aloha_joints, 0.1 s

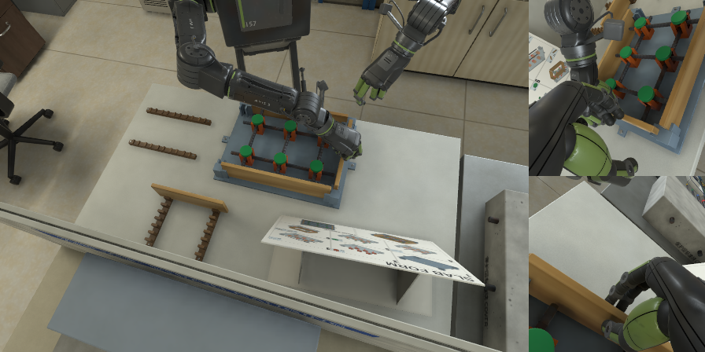R joints 96 -1 -107 69 101 -36 1, 513 176 77, 2 4 -100, 38 92 4, 13, tips 15 32 124, 24 60 125, 6 60 125, -10 43 56, -22 42 51. L joints 66 72 -45 116 104 -77 -18, 405 256 192, 1 0 -100, -49 87 0, 49, tips 15 -15 124, 24 -79 125, 6 -78 125, -10 -40 66, -22 -40 60. Torso joints 350. Base. Camera 976 -29 916, -45 -4 -89, 10 99 -9
[1.151, 1.252, -0.793, 2.021, 1.815, -1.349, -0.321, 0.51, 0.015, -0.015, 0.124, 0.024, -0.079, 0.125, 0.006, -0.078, 0.125, -0.010, -0.040, 0.066, -0.022, -0.040, 0.060, 1.676, -0.022, -1.874, 1.208, 1.763, -0.633, 0.017, 0.14, 0.015, 0.032, 0.124, 0.024, 0.060, 0.125, 0.006, 0.060, 0.125, -0.010, 0.043, 0.056, -0.022, 0.042, 0.051, 0.350, 0.000, 0.000, 0.000]

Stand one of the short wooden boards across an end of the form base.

[1.151, 1.252, -0.793, 2.021, 1.815, -1.350, -0.321, 0.51, 0.015, -0.014, 0.124, 0.024, -0.079, 0.125, 0.006, -0.079, 0.125, -0.010, -0.041, 0.066, -0.022, -0.040, 0.059, 1.676, -0.022, -1.874, 1.209, 1.763, -0.632, 0.018, 0.26, 0.015, 0.026, 0.125, 0.024, 0.067, 0.125, 0.006, 0.067, 0.125, -0.010, 0.042, 0.059, -0.022, 0.041, 0.054, 0.350, 0.000, 0.000, 0.000]
